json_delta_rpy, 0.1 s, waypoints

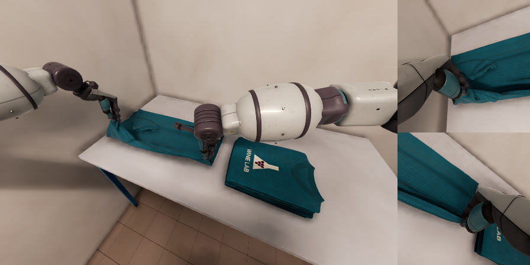R 591 34 83, -21 4 -98, 95 -23 -21, 0, tips 21 52 151, 25 70 154, 5 65 153. L 705 517 149, -18 -13 -97, -98 -7 19, 0, tips 21 -49 154, 31 -64 155, 6 -61 153. Base. Head 9 43. Camera 229 13 561, 72 11 -68, 15 -99 0

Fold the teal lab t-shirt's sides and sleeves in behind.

{"right": {"position": {"x": 6.5, "y": -2.2, "z": 1.0}, "rotation": {"roll": 0.6, "pitch": 2.1, "yaw": 0.0}, "thumb": {"thumb_x": 4.1, "thumb_y": 27.5, "thumb_z": -12.8}, "index": {"index_x": 3.5, "index_y": -23.5, "index_z": -9.8}, "middle": {"middle_x": 1.1, "middle_y": -6.8, "middle_z": -3.7}}, "left": {"position": {"x": 20.1, "y": -5.0, "z": -0.6}, "rotation": {"roll": 0.5, "pitch": 2.1, "yaw": 5.4}, "thumb": {"thumb_x": 4.8, "thumb_y": -35.9, "thumb_z": -17.0}, "index": {"index_x": -3.1, "index_y": 26.3, "index_z": -12.9}, "middle": {"middle_x": 0.8, "middle_y": 9.6, "middle_z": -5.5}}, "base": {"forward": 1.0, "left": -0.2, "turn_left": 0.0}, "head": {"pan": -0.9, "tilt": 0.6}}
